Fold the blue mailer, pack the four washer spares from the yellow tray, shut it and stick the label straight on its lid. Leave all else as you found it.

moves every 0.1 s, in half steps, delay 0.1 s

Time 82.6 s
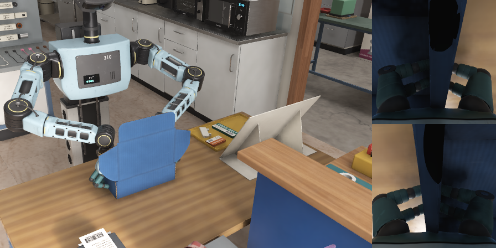C527 R434724548500600499583501555012t519484607i519512605m481513605r481486606e360651550 L485725582501600500583499556007t519513609i519490609m481489608r481513609e513650650

Ri500498501m500498500r500502500
R496526501t500502500i500498501m500498500r500502500
hold
R496526499
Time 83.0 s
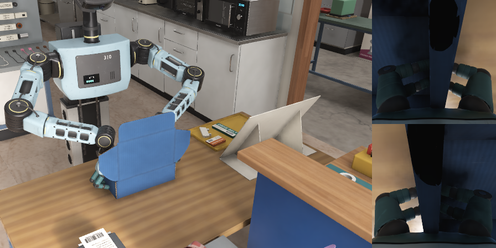C527 R434725548500600499584501555007t519487607i519510606m481510606r481488606e360652550 L485725582501600500583499556007t519513609i519490609m481489608r481513609e513650650

hold
Rm500499500
hold
hold
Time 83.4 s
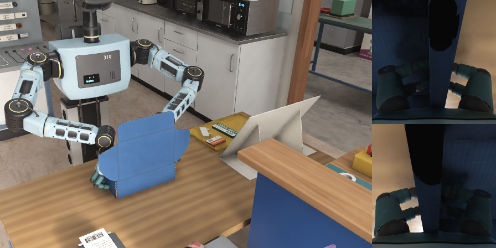C527 R434725548500600499584501555006t519487607i519510606m481510606r481488606e360652550 L485725582501600500583499556007t519513609i519490609m481489608r481513609e513650650

hold
Rt500501500i500497499m500498499r500503499
Rt500505497i500492495m500493495r500508495
Rt500508494i500488491m500488491r500513491
Lt500499499
R496526501
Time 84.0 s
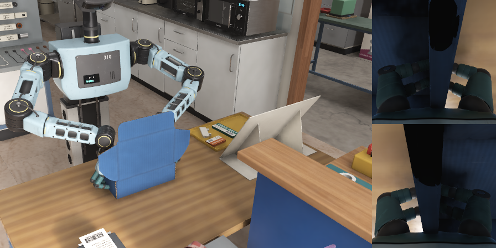C527 R434725548500600499584501555004t519489606i519509606m481509606r481489606e360652550 L485725582501600500583499556007t519513609i519490609m481489608r481513609e513650650

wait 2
Rt500504497i500493495m500493495r500508495
Rt500502499i500496497m500496497r500505497
R496528501t500501500i500498499m500498499r500503499
Rt500500501i500499500m500499500r500502500
R496530501t500499500i500500501m500500501r500501500
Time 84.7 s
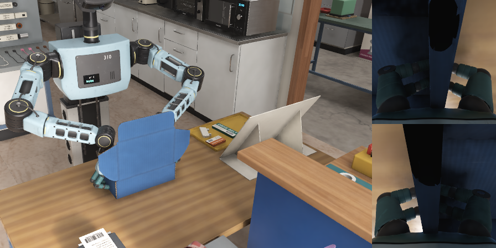C527 R434725548500600499584501555005t519488607i519509606m481509606r481488606e360652550 L485725582501600500583499556007t519513609i519490609m481489608r481513609e513650650

Rt500499501m500501501r500500501
R496532499i500501501
Rt500499501m500502501r500500501
R496534499i500501501r500500501
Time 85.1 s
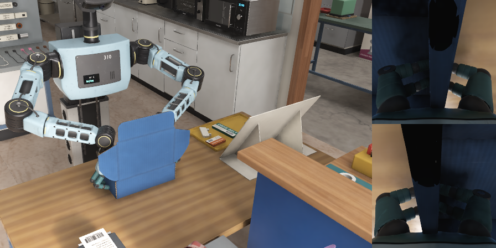C527 R435725548500600499584501555007t519487608i519510607m481510607r481487607e361652550 L485725582501600500583499556007t519513609i519490609m481489608r481513609e513650650

hold
Ri500501500
R496536499i500501500
Rr500499500
R494538501r500501500
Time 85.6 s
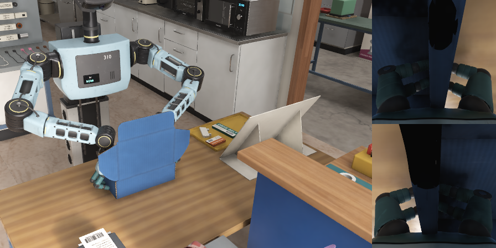C527 R435725548500600499584501555009t519486608i519511608m481512608r481487608e361652551 L485725582501600500583499556007t519513609i519490609m481489608r481513609e513650650

Rr500501500
Lr500499499
R501502496500500500500 L501502496
Ri500499500
hold
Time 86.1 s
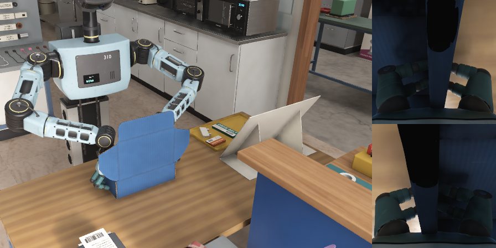C527 R435725548500600499583501555009t519486608i519512608m481512608r481487608e361652551 L485725582501600500583499556007t519513609i519489609m481489608r481513609e513650650

Li500500501m500500501
hold
Rt500503499i500497499m500497499r500504498 Lt500497498i500503497m500503498r500495496
Rt500506496i500491494m500491494r500510494 Lt500494496i500509493m500509494r500490493
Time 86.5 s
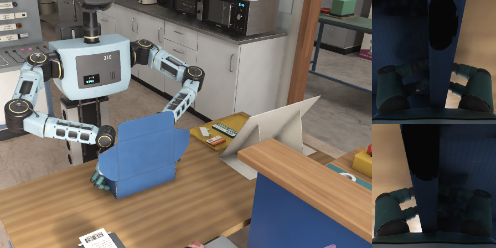C527 R435725548500600498584501555009t519486608i519511608m481512608r481487608e361652550 L485725582501600499583500556007t519513609i519489609m481489608r481513609e513650650

Ri500492495m500492495r500509494 Lt500496497i500505496m500505496r500494496
Rt500501499i500499498m500499498r500503497 Lt500501500i500499501m500499501r500501500
Rt500496501i500506501m500506501r500496500 Lt500503501i500496502m500496501r500504501
Rt500494502i500509502m500509502r500494501 Lt500505501i500494501m500494501r500505501
Rt500494502i500509502m500508503r500494502 Lt500505500m500494500r500505500
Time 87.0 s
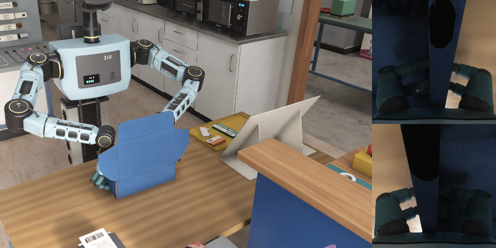C527 R435725548500600498584501555010t519486608i519512608m481512607r481486608e361652550 L485724582501600500583500556009t519514609i519489609m481488608r481514608e513650650

Rt500497501i500505501m500505502r500496501 Lt500503500i500494500r500503500
Rm500502501 Li500496500m500497501
Lm500498501
R496486501502500500500t500496500i500504500m500505500r500496500 L499482502502500500500t500505500i500494500m500494501r500505500
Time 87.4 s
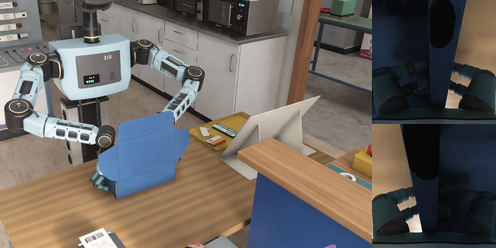C527 R435725548500600498584501555020t519482609i519518609m481518609r481482609e361652550 L485725582501600499583500556019t519518609i519483609m481483608r481518609e513650650

R492444502504500499500r500496500 L497440503
R490400500504498499500 L495396503502502501500
R488366501504494499500 L492366508
R484362500502480500500i500501500 L491360523
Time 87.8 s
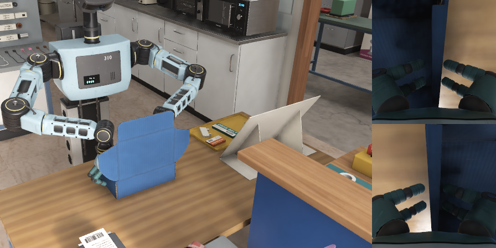C527 R434716547500600500583500555028t519478609i519522609m481523609r481478609e359649550 L485715582500600500583500555029t519523609i519477609m481478609r481522609e514648651

R473376492502462501500 L489372548
R464398486500444502500 L505398573
R457420482500434502500 L538430590
R451436483500428500500 L573458598
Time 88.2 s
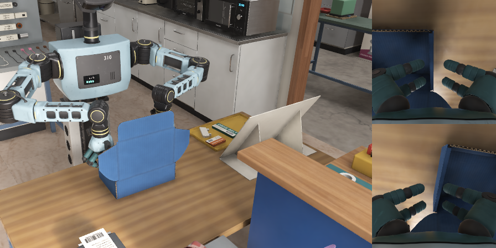C527 R430698546501600500571500571029t519478609i519522609m481523609r481478609e354642548 L485697589500600500584500555030t519523609i519477609m481478609r481523609e518640655

R449446483500426500500 L601478597
R447456486500424502500 L615490596
R446462488500424502500 L622496590
R443470493500426502500 L624498589e505484614
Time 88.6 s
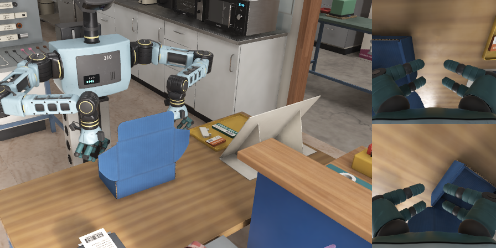C527 R422689543501600500538500592029t519478609i519522609m481523609r481478609e347637548 L499693603500600500584500555030t519523609i519477609m481478609r481523609e523637673

R440478498500426500500 L626498587e498482603
R435484503500426500500 L626498589
R432492506500426500500 L625500591
R438496507500436500500 L618500597
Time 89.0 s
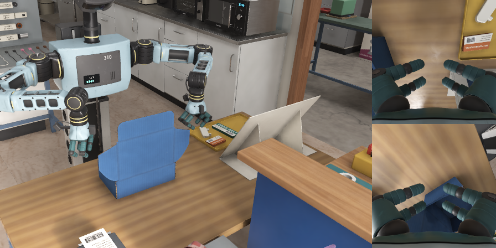C527 R413686543501600500499500600029t519478609i519522609m481523609r481478609e338635550 L519692616499600500584500555030t519523609i519477609m481478609r481523609e524635690

R458498506500456502500 L608500606502502500500
L592498618
R490500502 L572498629
L550498640
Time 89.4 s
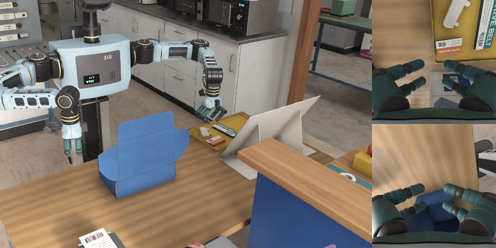C527 R407686544500600500476500597029t519478609i519522609m481523609r481478609e331635553 L535693632499600500584501554030t519523609i519477609m481478609r481523609e520633705

R496500501500500500500 L527498648
L507498650e427480614
L493498652
L485498652500500500500
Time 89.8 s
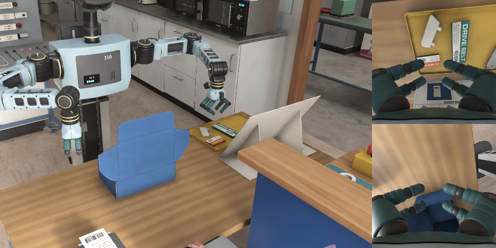C527 R407686544500600501475499597029t519478609i519522609m481523609r481478609e331635553 L540692655500600500584500554030t519523609i519477609m481478609r481523609e511629722

L483500650
L481498651e391478584
Re500494500 L481498651e388482572
L479498651e385484562
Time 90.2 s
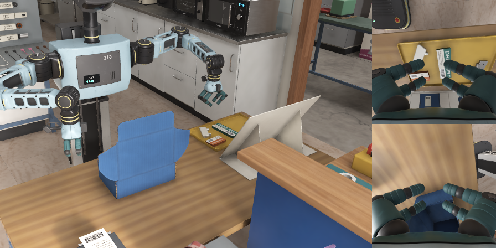C527 R407686544500600501475499597029t519478609i519522609m481523609r481478609e331635553 L538692678500600500584500554030t519523609i519477609m481478609r481523609e496626738

L479498651e387488552
R499500502 L482498632502502500500
L486500588
L492500545
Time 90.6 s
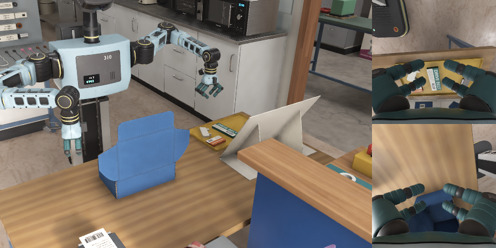C527 R407686544500600501475499597029t519478609i519522609m481523609r481478609e331634553 L535692700500600500584500554030t519523609i519477609m481478609r481523609e478624747

R500500500 L496500517
hold
hold
hold
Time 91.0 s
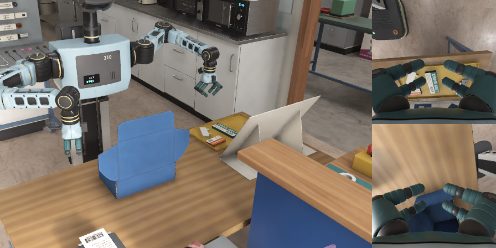C527 R407686544500600501475499597029t519478609i519522609m481523609r481478609e331634553 L535692704500600500585500553030t519523609i519477609m481478609r481523609e474623748

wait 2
Lt500504506i500496506m500496506r500504506
Lt500516517i500484517m500483517r500517518
Lt500530521i500468521m500468521r500532522
Lt500533515i500463515m500463515r500537515
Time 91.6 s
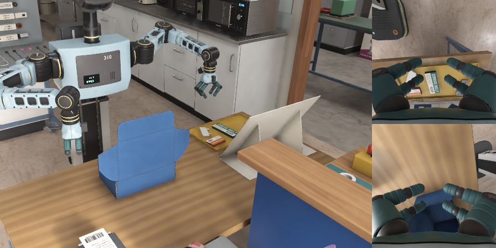C527 R407686544500600501475499597029t519478609i519522609m481523609r481478609e331634553 L535692704500600500585500553050t519534622i519468621m481468621r481532621e474623748

Lt500526505i500475507m500475507r500525507
Lt500513500i500485500m500485500r500515500
Lt500506499
Lt500502500m500497500
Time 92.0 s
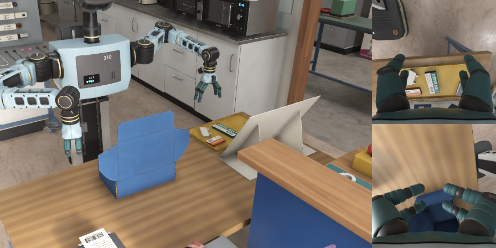C527 R407686544500600501475499597029t519478609i519522609m481523609r481478609e331634553 L535692704500600500585500553112t519565631i519436631m481436631r481564631e474623748

Lm500498500
Rt500495506i500504506m500504506r500496506 Lr500501500
Rt500483516i500517517m500516517r500483517
Rt500470520i500532521m500532521r500467521
Rt500467515i500537515m500537515r500463515
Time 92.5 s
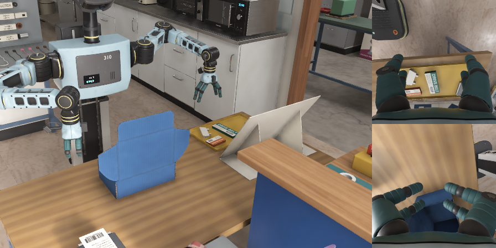C527 R407686544500600501475499597041t519471617i519528616m481528616r481472616e331634553 L535692704500600500585500553112t519566631i519434631m481434631r481566631e474623748

Rt500475506i500525507m500525507r500475507
Ri500514501m500515501r500485501
Rt500494500i500506500
Rt500498499
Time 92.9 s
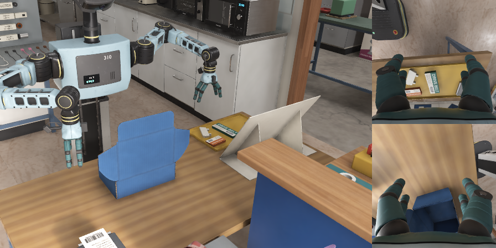C527 R407686544500600501475499597110t519436632i519563631m481563632r481437632e331634553 L535692704500600500585500553112t519566631i519434631m481434631r481566631e474623748

Rt500504500i500495500m500496500r500504500 Lt500495500i500505500m500505500r500495500
R498496500t500512500i500488500m500488500r500512500 L498496500t500488500i500513500m500512500r500487500
R498492500t500511500 L498492500t500489500m500512500
Rt500510499i500489499m500490499r500510499 Lt500489500i500512500m500511500r500488500
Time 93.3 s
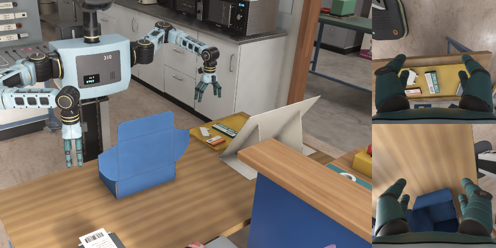C527 R407686544500600501475499597099t519443632i519557632m481558632r481442632e331634553 L535692704500600500585500553099t519558632i519442631m481441631r481558631e474623748

Rt500510499i500489499m500490499r500510499 Lt500489500i500512500m500511500r500488500
Rt500511500i500489500m500490500r500511500 L498496500t500489500i500511500m500511500r500488500
Rt500512500i500488500m500489500r500512500 Lt500499499i500504500m500503500r500497500
Rt500512500i500488500m500488500r500512500 Lt500491500i500516500m500516500r500485500
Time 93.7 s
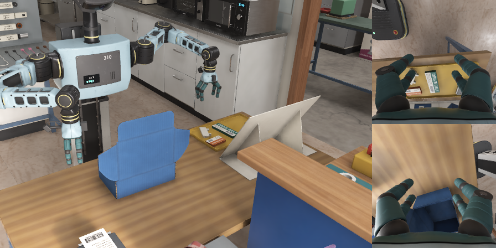C527 R407685544500600501475499597073t519456631i519545631m481547631r481454631e331634553 L535691703500600500585500553073t519545632i519455631m481454631r481545631e474623748

Rt500512500i500488500m500489500r500512500 Lt500499500i500503500m500502500r500497500
Rt500512500i500488500m500489500r500512500 Lt500488500i500516499m500516499r500483499
Rt500512500i500488500m500488500r500512500 Lt500500499i500496500m500498500r500503500
Rt500505500i500489500m500488500r500512500 Lt500501500 B497502492
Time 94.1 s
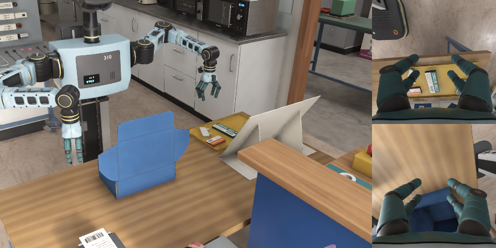C527 R407685544500600501475499597044t519471631i519531631m481534631r481468631e331634553 L535691703500600500585500553056t519538631i519466631m481464631r481534631e474623748

Rt500505500i500495500m500494500r500505500 Li500492500m500494500r500508500 B493507478
Ri500496500m500494500r500505500 Lt500502500 B488512462
Rt500505499i500493498m500493498r500507498 B483517448
Rt500501500i500499500m500497500r500503500 B480520437
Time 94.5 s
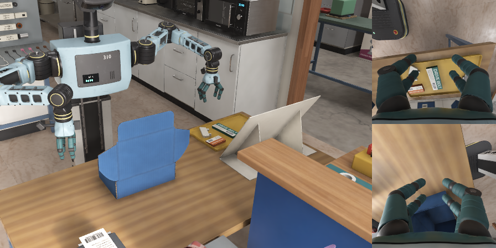C527 R398685548500600501483499599029t519477631i519523631m481524631r481476631e325634560 L538691697500600501589499546066t519541631i519459631m481459631r481541631e479623747

Rm500499500 B478523431
Ri500502501 B478523430
R500500500r500499500 B479521434
B482518442
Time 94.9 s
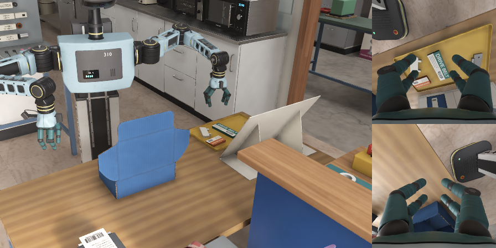C527 R379685563500600500503500600028t519478631i519522631m481522631r481478631e310634588 L545691682500600500596500528067t519542631i519459631m481459631r481541631e497623742

B486515454
B490510468
B495505485
hold
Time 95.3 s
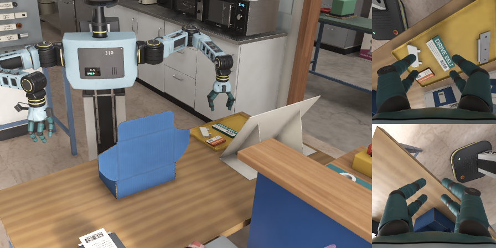C527 R368685574500600500515500599028t519478631i519522631m481522631r481478631e302634610 L548691671500600500599500516067t519542631i519459631m481459631r481541631e509623736

hold
hold
hold
hold
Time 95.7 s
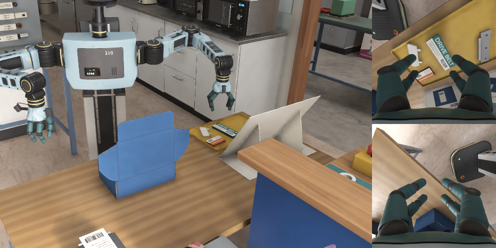C527 R368685573500600501515499599028t519478631i519522631m481522631r481478631e302634611 L548691671500600500599500516067t519542631i519459631m481459631r481541631e510623735

L467506481
L432514459
L403518439e518502488
L398520436
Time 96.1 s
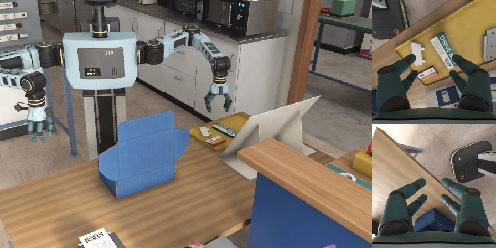C527 R368685573500600500515499599028t519478631i519522631m481522631r481478631e302634611 L543693667501600500599499516067t519542631i519459631m481459631r481541631e510623735

L420514451
hold
hold
hold
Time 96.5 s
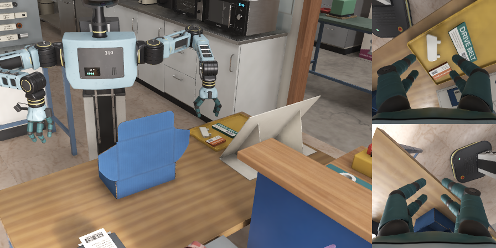C527 R368685573500600501515499599028t519478631i519522631m481522631r481478631e302633611 L531695660501600501599499516067t519542631i519459631m481459631r481541631e513623732

hold
hold
L500528500498500500500m500499500
L500556500498498500500
L500580502498496500500e518508481
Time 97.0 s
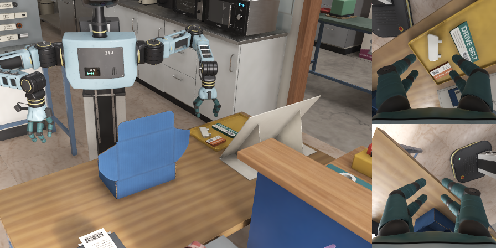C527 R368685573500600501515499599028t519478631i519522631m481522631r481478631e302633611 L531696659500600500599500516067t519542631i519459631m481459631r481541631e514623732

L502588501e523512476
L500592502500496500500e525512477
L499590502
L499572502
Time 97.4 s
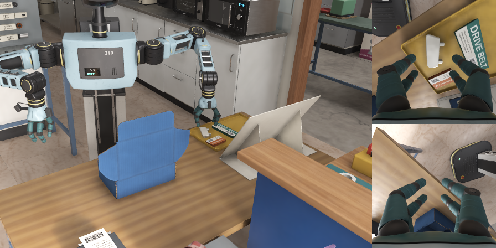C527 R368685573500600501515499599028t519478631i519522631m481522631r481478631e302634611 L532709659500600500598500518067t519542631i519459631m481458631r481541631e517624728

L499552502
L499536502
L499526502
L499518502
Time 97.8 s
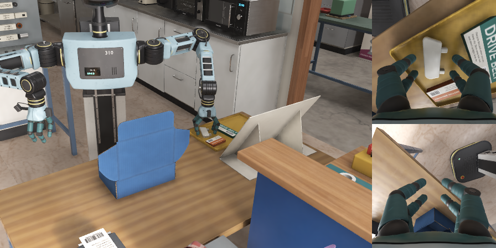C527 R368685573500600500515499599028t519478631i519522631m481522631r481478631e302633611 L532719659500600500598500519067t519542631i519459631m481458631r481541631e521626725

hold
hold
Lt500495500i500505500m500505500r500495500
hold
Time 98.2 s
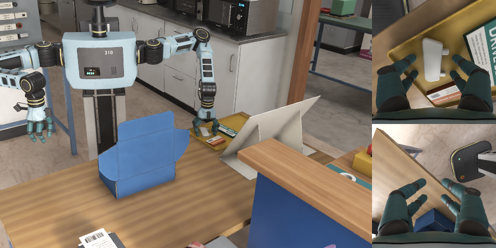C527 R368685573500600500515499599028t519478631i519522631m481522631r481478631e302633611 L531720659500600500598500519067t519542631i519459631m481459631r481542631e521626724

Lt500495500
Lt500495500i500505500m500505500r500495500
Lt500495500i500505500r500495500
Lt500495500i500501500m500501500r500495500
Lt500495500r500495500
Lt500495500r500495500
Lt500495500r500495500
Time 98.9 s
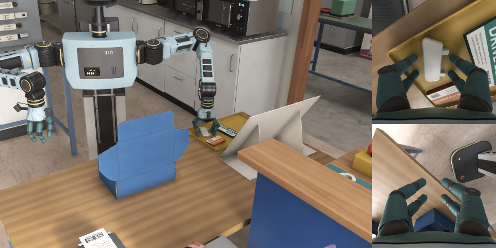C527 R368685573500600501515499599028t519478631i519522631m481522631r481478631e302634611 L531720659500600500598500519058t519535631i519461631m481460631r481536631e521626724

Lt500497500i500506500m500506500r500495500
Lt500488498i500520497m500520497r500481497
Lt500480495i500533493m500533493r500470492
Lt500477494i500535490m500535490r500466489
Lt500484495i500527490m500530490r500470489
